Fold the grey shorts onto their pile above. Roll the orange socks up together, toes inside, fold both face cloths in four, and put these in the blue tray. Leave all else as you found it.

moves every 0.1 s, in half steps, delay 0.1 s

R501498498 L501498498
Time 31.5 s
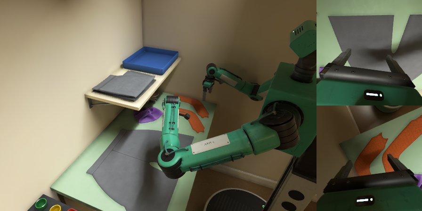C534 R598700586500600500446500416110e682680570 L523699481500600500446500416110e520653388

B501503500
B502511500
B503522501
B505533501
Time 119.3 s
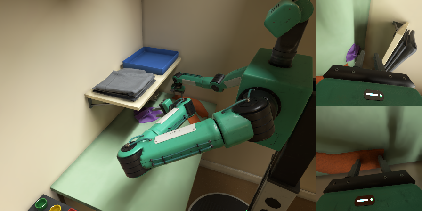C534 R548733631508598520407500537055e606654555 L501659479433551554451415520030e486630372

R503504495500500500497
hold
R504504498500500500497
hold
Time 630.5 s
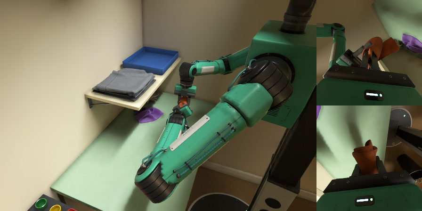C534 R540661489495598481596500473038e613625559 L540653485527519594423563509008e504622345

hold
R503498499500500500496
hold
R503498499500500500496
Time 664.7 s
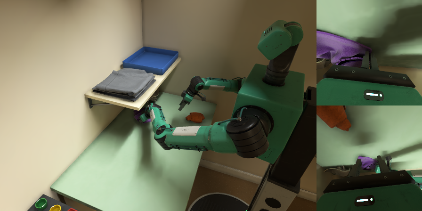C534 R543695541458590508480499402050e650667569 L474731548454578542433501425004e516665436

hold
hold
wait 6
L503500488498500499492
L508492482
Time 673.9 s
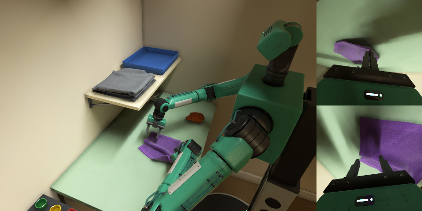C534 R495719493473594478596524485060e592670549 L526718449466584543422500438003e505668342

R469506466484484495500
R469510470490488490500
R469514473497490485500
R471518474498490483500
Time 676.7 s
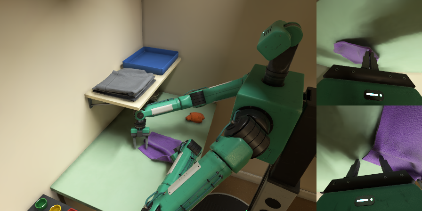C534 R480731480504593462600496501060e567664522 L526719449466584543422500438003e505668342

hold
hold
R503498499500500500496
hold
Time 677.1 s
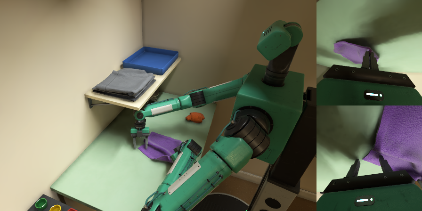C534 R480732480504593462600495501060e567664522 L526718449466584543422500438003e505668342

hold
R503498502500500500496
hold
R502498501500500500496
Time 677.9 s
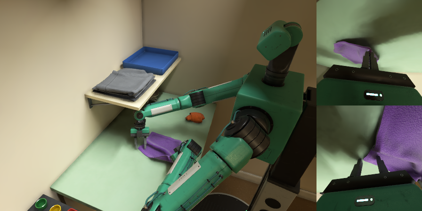C534 R480732480505593462600495501044e567664521 L526718449466584543422500438003e505668342

hold
R502498501499500502496
hold
R503498499500500500496
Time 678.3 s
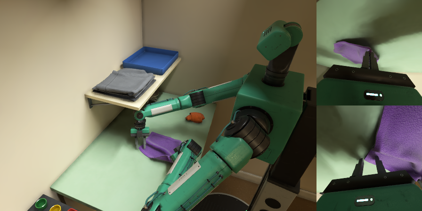C534 R480732480505592462600495501036e567664522 L526718449466584543422500438003e505668342

R504498500
R504498500500500500496
hold
R502498501500500500496
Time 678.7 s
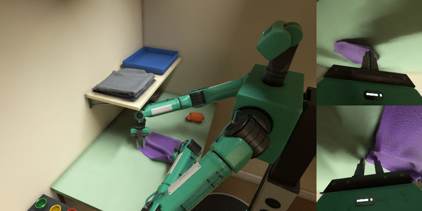C534 R480732480505592462600495501028e567664522 L526718449466584543422500438003e505668342

hold
R503496499500500500496
hold
R502498501500500500496
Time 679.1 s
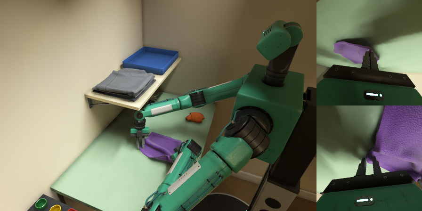C534 R480732480505592462600495501020e567664521 L526718449466584543422500438003e505668342

hold
R503498499499500502496
hold
R503498502502500501497
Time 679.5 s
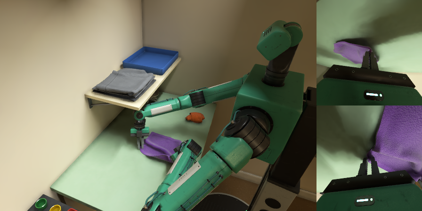C534 R479732480505592462600495501012e567664521 L526718449466584543422500438003e505668342

hold
R503498499500500500497
R503498499
hold
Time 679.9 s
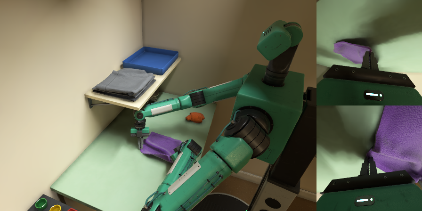C534 R480732480505593463600495501004e567664521 L526718449466584543422500438003e505668342

hold
hold
hold
hold
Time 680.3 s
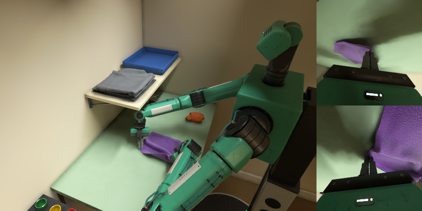C534 R480732480505593462600495501004e567664521 L526718449466584543422500438003e505668342

hold
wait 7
R512496507498502503497 L503498499499502502500
R522492515499504506500e528510539 L500498496499506502500
R533490526498506511500e545516558 L500496493500510504500
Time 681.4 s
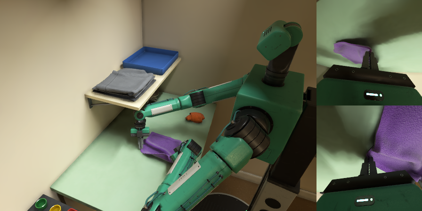C534 R480731480504592462600496500003e568665523 L526719449466584543421500438003e505668342

R541484528495508513500 L499494490500512504500
R545482530494510515500 L500492488500514504500
R545482530494508515500 L500490488500514504500
R546480529495508516500 L500490493500514504500
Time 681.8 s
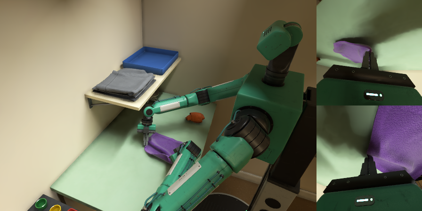C534 R488729486493591460600505495003e580669537 L525718447467583546417497445003e505665338

R546478529495508513500 L500490496500514504500
R546476529494508510500 L501488498501516505500
R544476528495506509500 L500486500503520506500
R544474528496506507500 L500482500503520506500
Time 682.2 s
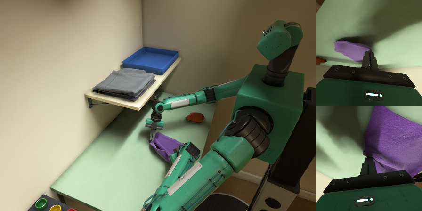C534 R497724492482589457598514488003e595673547 L525716446470581549411495454003e504661335

R542470527494506506500 L499480502501520505500
R543470525494504506500 L496478502501520505500
R543470525495504504500 L496476502502522504500
R543466525495506504500 L496472502504522505500
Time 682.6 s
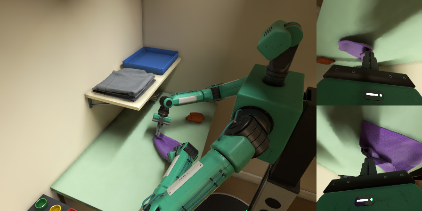C534 R506719498476586455597519484003e607673555 L524712446474579555406491467003e503655331

R542464524496506507500 L496472502504520505500e488464489
R541464521496504507500e549486531 L496470502503520506500
R539462520494504506500 L494468503501522505500
R537460519494506506500 L494466503502522504500
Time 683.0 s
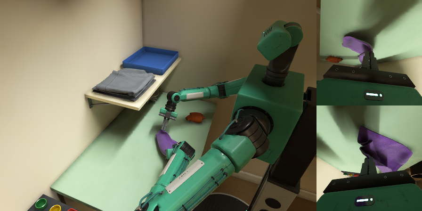C534 R515712503470584454595522479003e618671562 L523706446480577560402488482003e501648328

R539460516494506506500 L494466503504522505500
R540456511495504504500 L493464505505522507500
R537454512494504503500 L493464508505522507500
R535454511495504501500 L492464509504522505500
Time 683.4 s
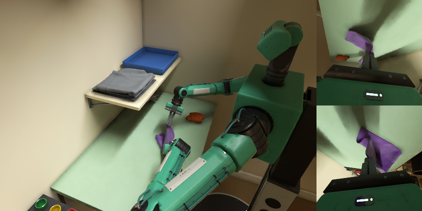C534 R523703507465581452593525475003e628668567 L521699447487575565401485498003e499640325

R535454511495504501500 L490462513504522505500
R534452508496504502500 L489460515504522505500
R533450507495504504500 L491458516506522506500
R533448507494504503500 L492456514506520506500
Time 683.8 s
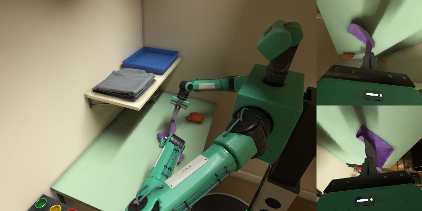C534 R530693509463578450592525471003e636664571 L519691450495572569403481513003e498633324

R531448506495504501500 L493456512504520505500
R529448503495504501500 L494454510504522505500
R526446503495504501500 L497452510504522505500
R524446502495504501500 L499452506503518502500e493464500
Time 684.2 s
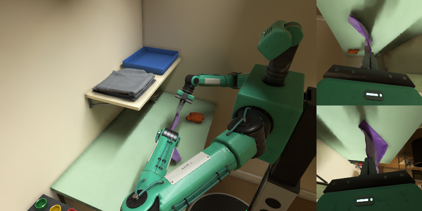C534 R536682510460575448591526467003e643659574 L517682453503570572407477527003e496627324

R522444499496502500500 L502450501503514499500e498468496
R520444498496502495500 L504448498499508497500e499472495
R517442498497500494500 L507446495499502495500e499472497
R517442498498500492500 L511444493498500492500
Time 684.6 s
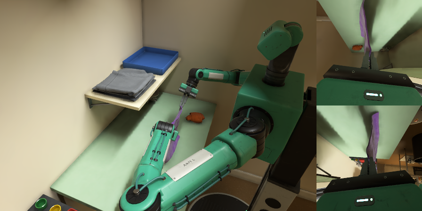C534 R540671511459574446590524464003e645654576 L517672454511569572410476536003e496620323

R515442497498500492500 L514442492496500491500
R514444499498500492500 L515442490495502493500
R513448498498500492500 L516446488497502494500
R510458499497500494500 L513458489499500495500
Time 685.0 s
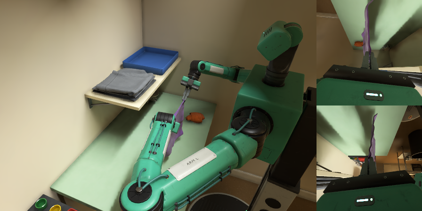C534 R543659510463575445591518464003e642650578 L519660452515570570408482536003e496615322

R505472499 L509472492498500496500
R502486501 L506486494
R502496501501500498500
hold
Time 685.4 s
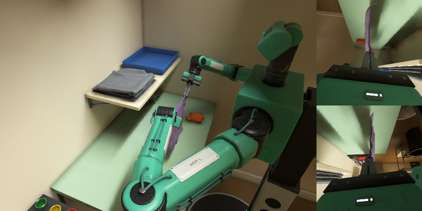C534 R544653510466575444592515464003e640648579 L521653451517570570408486537003e497613321

R503500502
hold
hold
hold
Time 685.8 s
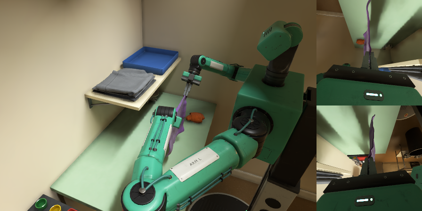C534 R544653510466575444592514464003e639647579 L521653451517570570408486537003e497613321

L501500498
hold
hold
hold
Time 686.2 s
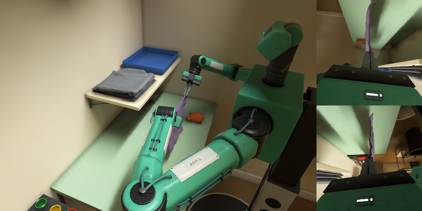C534 R544653510466575444592514464003e639647579 L521653451517570570408486537003e497613321

hold
hold
hold
hold
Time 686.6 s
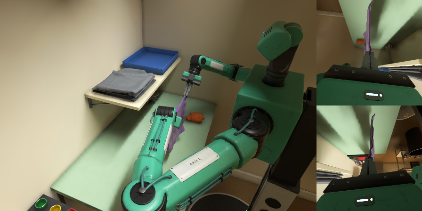C534 R544653510466575444592514464003e639647579 L521653451517570570408486537003e497613321

hold
hold
hold
hold
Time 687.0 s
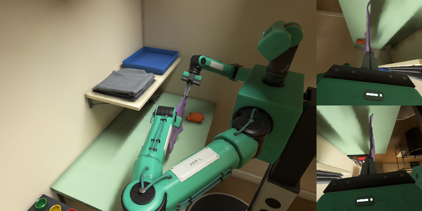C534 R544653510466575444592514464003e639647579 L521653451517570570408486537003e497613321

hold
hold
hold
hold
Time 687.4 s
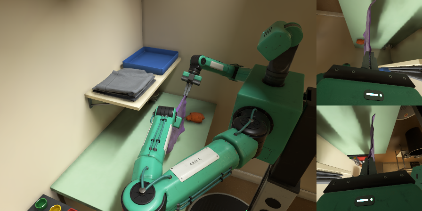C534 R544653510466575444592514464003e639647579 L521653451517570570408486537003e497613321

hold
hold
hold
hold
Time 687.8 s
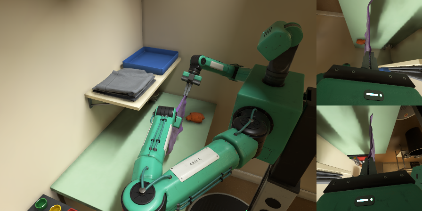C534 R544653510466575444592514464003e639647579 L521653451517570570408486537003e497613321

hold
hold
hold
hold
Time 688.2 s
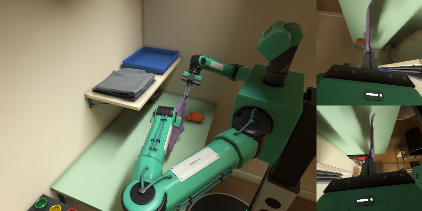C534 R544653510466575444592514464003e639647579 L521653451517570570408486537003e497613321

hold
hold
hold
hold
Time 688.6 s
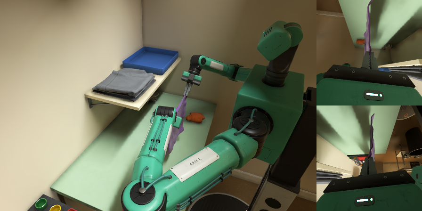C534 R544653510466575444592514464003e639647579 L521653451517570570408486537003e497613321

hold
hold
hold
R504504500 L505508499
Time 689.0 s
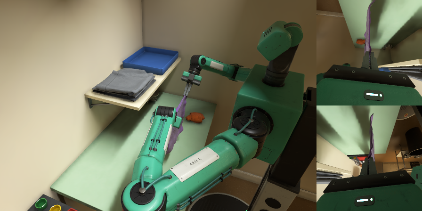C534 R544653510466575444592514464003e639647579 L521653451517570570408486537003e497613321

R508510498 L509518496
R512516495499500497500 L512532495499500497500
R513522494 L515540495
R513526494499500497500 L514546496498500496500
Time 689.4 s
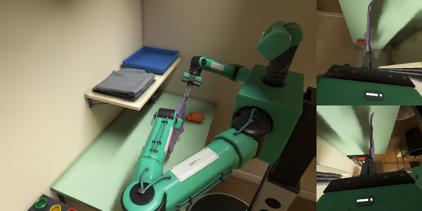C534 R545654509467575443592514464003e641648579 L522657451517570570408486537003e497614321

R510528494500500496500 L511548497
R506530497 L508548498498500496500
R504532498499500497500 L505546499
R500534500 L500546500e494510510
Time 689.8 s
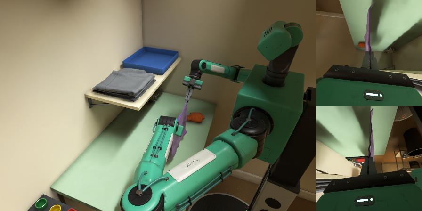C534 R547660508469576443593511464003e643650578 L524666450519570569408489537003e497618322

R495536504 L495544501
R484534507501502503500 L484538504500500504500
R473530510501502505500 L474532508
R470528513503500506500 L469528510501500505500
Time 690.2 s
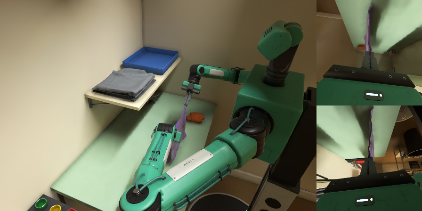C534 R545668509468576443592511463003e644653577 L522676451519570569408489537003e496620323

R470528513504500505500 L468528512501500505500
R470528513503500506500 L470528513502500508500
R471528514503500506500 L471530511502500508500
R471528514503500506500 L471530511502500508500
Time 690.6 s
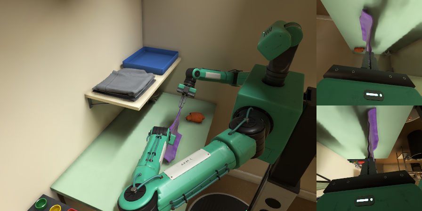C534 R538674511465575444592516464003e641656575 L515682454516570570408484537003e495623326

R470528513505502507500 L469530510503500506500
R470530513505502507500 L469530510503500506500
R470530513503500506500 L471528511502500508500
R471528514502500508500 L471528511502500508500
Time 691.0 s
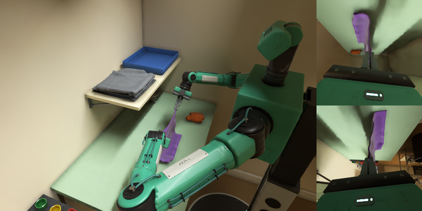C534 R531681514461575446591521464003e639660573 L509689457513569572409479536003e494626328

R471528514502502508500 L471530511502498508500
R471528514504502509500 L471530511502500508500
R471530514504500509500 L471528511502500508500
R471530514504500509500e488510493 L469528510504500509500
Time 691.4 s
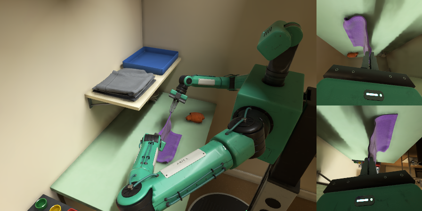C534 R524688517457573447590527464003e636663571 L502696459509568573411473536003e492629331

R471530511504500509500 L471530511503500511500
R471528511506502510500 L471530511503500511500e493514519
R471530514506502510500 L471530511503498511500e494514518
R471530514506500510500 L472530509505498512500
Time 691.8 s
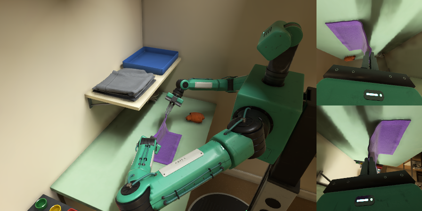C534 R518695519452572449588533465003e634666569 L495702462505567574413467535003e491632334

R472528512504500509500 L472530509504500509500
R481522510503500506500 L477522508502500508500
R487514506501500505500 L485512505501500505500
L497506501
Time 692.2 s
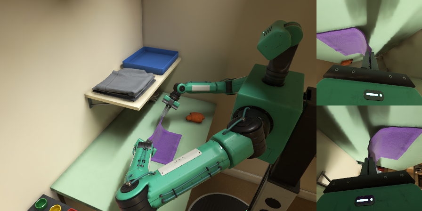C534 R512701522448570451586539466003e632669567 L489709464500565576415460534003e491635337

R501500503502502501500 L501500498
hold
L501498498
hold
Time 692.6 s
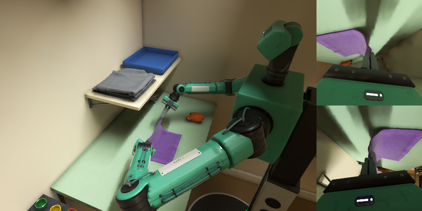C534 R511702522447570452585541466003e631669566 L488710465500564576415459534003e491636338

R503496499
hold
R504498500
R510498499501500503500 L506498497501500503500
R517498494 L513498494
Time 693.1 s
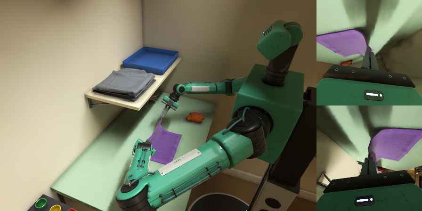C534 R511702522447570452585541466003e632669566 L488709465500564577415459534003e491635338

R527500490502500504500 L522500490501500503500
R535502488502500504500 L528502488501500505500
R538504487501500505500 L530504487501500505500
R538504487501500505500 L530502487501500505500
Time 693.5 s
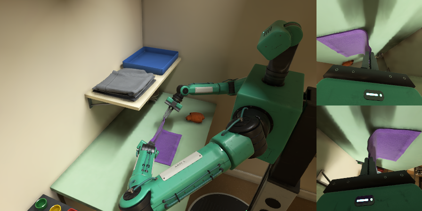C534 R517703520445569452584543466003e637669567 L493710463498564577416457534003e493639335

R538506487504500505500 L529504489500498507500
R536508486504500505500 L529506489500498507500
R536510486504502505500 L529506486499498506500
R535512488505502503500 L530506487499498506500
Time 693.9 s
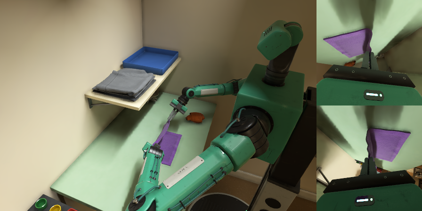C534 R524704517443568454582547467003e644669567 L499711461495563577418453533003e497644331

R535514488507502504500 L529508489499498506500
R532516488507502504500 L528508488499498506500
R532518488505502503500 L528510488499498506500
R532518488505502503500 L528510488498498508500
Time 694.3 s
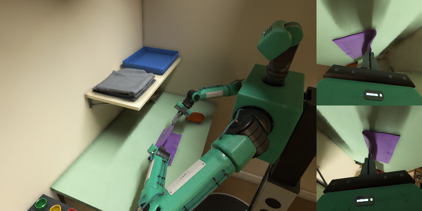C534 R531708514440568458580550468003e651669567 L504713458491564577420450532003e501649328

R532520488507502504500 L527512490498498508500
R532520488507502504500 L527512490499498506500
R530520487505502503500 L525514489499496506500
R529522489505504503500 L525514489497496505500
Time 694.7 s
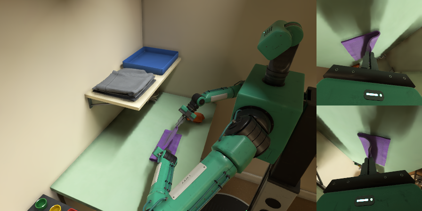C534 R537712512438568461578554469003e658670565 L510716456487564576421447531003e505654327

R529524489506504501500 L525514489496498507500
R528526491506504501500 L522516490498498508500
R527526490506502501500 L522518490499496506500
R524526491505502503500 L521518491497496505500
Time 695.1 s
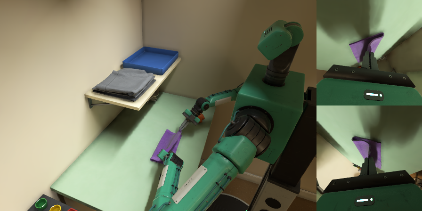C534 R543718509436569465577556469003e663671563 L515720454482565574423444531003e509658325

R518520492505502503500 L516514493
R514514496 L510508494498498503500
R508506498 L505504496
hold
